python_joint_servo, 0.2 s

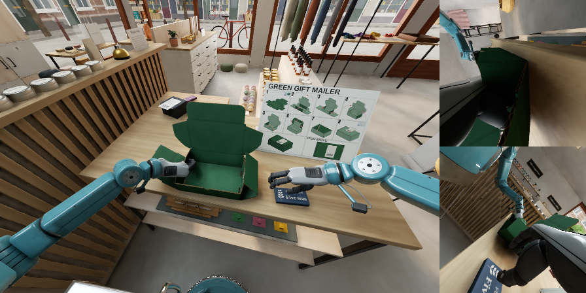R joints 69 63 -79 107 125 -41 -74, 442 -161 878, 11 34 -94, 2 94 34, 52, tips 15 13 124, 21 80 125, 4 80 125. L joints 17 47 -25 115 64 -35 -89, 519 191 855, 84 -7 -54, 8 100 0, 0, tips 14 -38 123, 17 -50 124, 4 -51 124. Torso joints 269. Base. Head 8 45. Camera 163 11 1326, 70 10 -71, 14 -99 0
right.servo_j([1.205, 1.095, -1.382, 1.864, 2.176, -0.720, -1.296])
right.gripper.move(0.052)
right.move_thumb(0.015, 0.013, 0.124)
right.move_index(0.021, 0.080, 0.125)
right.move_middle(0.004, 0.080, 0.125)
left.servo_j([0.301, 0.814, -0.437, 2.009, 1.117, -0.610, -1.554])
left.gripper.move(0.000)
left.move_thumb(0.014, -0.038, 0.123)
left.move_index(0.017, -0.050, 0.124)
left.move_middle(0.004, -0.051, 0.124)
torso.move(0.269)
base.move(0.000, 0.000, 0.000)
head.move(0.139, 0.784)

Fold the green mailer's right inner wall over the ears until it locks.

right.servo_j([1.220, 0.974, -1.361, 1.692, 2.173, -0.783, -1.319])
right.move_index(0.021, 0.081, 0.125)
right.move_middle(0.004, 0.081, 0.126)
left.servo_j([0.273, 0.812, -0.445, 1.997, 1.124, -0.555, -1.609])
left.move_thumb(0.017, -0.058, 0.115)
left.move_index(0.019, -0.037, 0.118)
left.move_middle(0.004, -0.046, 0.121)
